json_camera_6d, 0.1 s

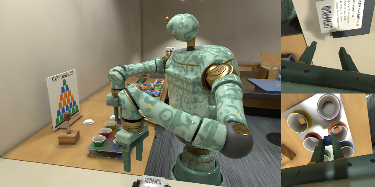R -102 123 977, 0 96 28, 93 10 -36, 19. L -23 218 637, 0 96 27, -53 23 -82, 57. Base. Camera 518, -1 -96 -28
{"right": {"position": [-0.102, 0.123, 0.977], "rotation": [0.368, -0.259, 0.893, 0.930, 0.097, -0.355], "gripper": 0.019}, "left": {"position": [-0.023, 0.218, 0.637], "rotation": [0.849, 0.145, -0.508, -0.528, 0.233, -0.816], "gripper": 0.057}, "base": [0.000, 0.000, 0.000]}

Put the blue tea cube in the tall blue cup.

{"right": {"position": [-0.096, 0.137, 0.930], "rotation": [0.244, -0.265, 0.933, 0.970, 0.056, -0.238], "gripper": 0.015}, "left": {"position": [-0.023, 0.218, 0.637], "rotation": [0.849, 0.146, -0.508, -0.528, 0.235, -0.816], "gripper": 0.057}, "base": [0.000, 0.000, 0.000]}
